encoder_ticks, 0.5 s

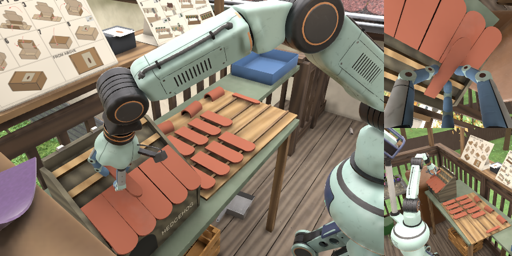R joints -41 38 66 -26 60 -24, 548 370 262, 35 -10 -93, 25 97 -1, 33, tips 0 -28 147, 19 11 146, -20 11 145. Torso joints 276. Base. Camera 166 743 728, 36 -74 -57, -91 -40 -4
1586,2484,2800,1747,2727,1769,33,0,-28,147,19,11,146,-20,11,145,276,0,0,2048

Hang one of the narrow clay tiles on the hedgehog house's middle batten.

1546,2662,2505,1755,2842,1751,17,0,-15,142,15,1,143,-18,3,143,276,0,0,2048
